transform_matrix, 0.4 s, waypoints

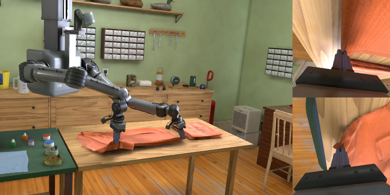R 460 -2 95, -9 5 -100, -89 45 10, 4. L 709 454 49, 27 35 -90, -79 61 0, 5. Base. Camera 1309 -1369 692, -43 88 -20, 89 45 7
right matrix: -0.458 -0.885 -0.086 0.460 -0.889 0.455 0.050 -0.002 -0.005 0.099 -0.995 0.095; gripper: 0.004
left matrix: -0.544 -0.794 0.273 0.709 -0.713 0.608 0.349 0.454 -0.443 -0.004 -0.896 0.049; gripper: 0.005
base: 0.000 0.000 0.000

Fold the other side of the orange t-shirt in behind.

right matrix: -0.446 -0.891 -0.089 0.467 -0.895 0.444 0.042 -0.008 0.002 0.098 -0.995 0.068; gripper: 0.000
left matrix: -0.549 -0.793 0.263 0.712 -0.711 0.609 0.351 0.452 -0.438 0.006 -0.899 0.039; gripper: 0.007
